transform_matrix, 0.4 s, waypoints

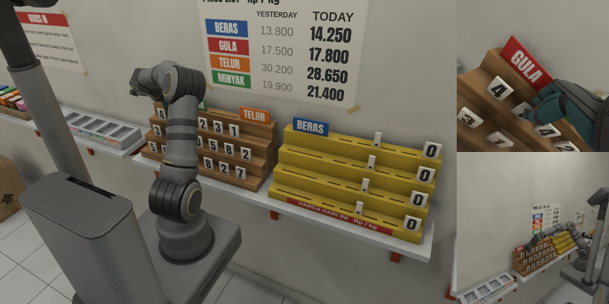R 453 328 1019, 6 0 -100, 100 -7 6, 0, tips 12 30 105, 14 45 106, 5 37 62. Base. Camera -345 -439 1585, 68 46 -57, 51 -86 -9
matrix: 0.065 0.996 0.063 0.453 0.998 -0.065 -0.001 0.328 0.003 0.062 -0.998 1.019; gripper: 0.000; thumb: 0.012 0.030 0.105; index: 0.014 0.045 0.106; middle: 0.005 0.037 0.062
base: 0.000 0.000 0.000

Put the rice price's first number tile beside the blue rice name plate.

matrix: 0.065 0.996 0.062 0.454 0.998 -0.065 -0.002 0.328 0.002 0.062 -0.998 1.029; thumb: 0.013 0.033 0.104; index: 0.014 0.043 0.105; middle: 0.005 0.037 0.060
